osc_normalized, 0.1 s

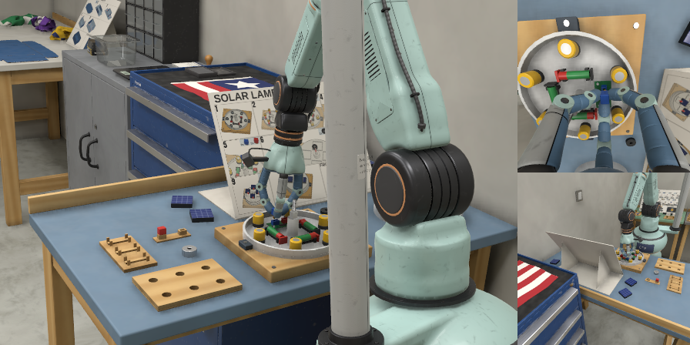R 386 -74 71, 2 9 -100, 77 -64 -4, 10, tips 0 -12 146, 13 7 145, -9 7 146. Base. Camera -664 842 655, 73 -60 -34, -62 -78 4

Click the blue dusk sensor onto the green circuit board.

[-0.001, -0.001, -0.012, 0.000, 0.000, 0.000, 1.00, 0.000, 0.000, 0.000, 0.000, 0.000, 0.000, 0.000, 0.000, 0.000, 0.000, 0.000, 0.000]
